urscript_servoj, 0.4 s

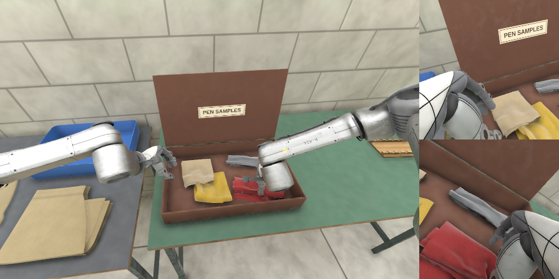R joints 76 58 -107 114 -149 65 -63, 534 -261 856, 0 0 -100, 95 -31 0, 41, tips 13 12 130, 17 90 131, 7 47 81, -10 43 71. L joints 54 57 -59 121 -138 60 -91, 540 74 994, 0 -44 -90, -100 0 0, 35, tips 14 -25 134, 25 -76 135, 7 -76 135, -11 -44 72. Torso joints 806. Base. Camera 135 -10 1511, 72 -9 -69, -12 -99 0
servoj([1.3188, 1.0158, -1.8693, 1.9951, -2.6078, 1.1303, -1.1068]) # right
rq_move(154) # right
set_thumb([0.013, 0.012, 0.130]) # right
set_index([0.017, 0.090, 0.131]) # right
set_middle([0.007, 0.047, 0.081]) # right
set_ring([-0.010, 0.043, 0.071]) # right
servoj([0.9346, 0.9896, -1.0360, 2.1129, -2.4089, 1.0459, -1.5917]) # left
rq_move(169) # left
set_thumb([0.014, -0.025, 0.134]) # left
set_index([0.025, -0.076, 0.135]) # left
set_middle([0.007, -0.076, 0.135]) # left
set_ring([-0.011, -0.044, 0.072]) # left
set_torso([0.806])
set_base([0.000, 0.000, 0.0000])

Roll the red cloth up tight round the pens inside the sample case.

servoj([1.2891, 0.9951, -1.8703, 1.9674, -2.6346, 1.1232, -1.0951]) # right
set_thumb([0.012, 0.011, 0.130]) # right
set_index([0.016, 0.090, 0.131]) # right
set_ring([-0.010, 0.044, 0.072]) # right
set_thumb([0.015, -0.025, 0.134]) # left
set_index([0.026, -0.076, 0.136]) # left
set_ring([-0.011, -0.044, 0.071]) # left
set_base([0.000, 0.000, 0.0001])
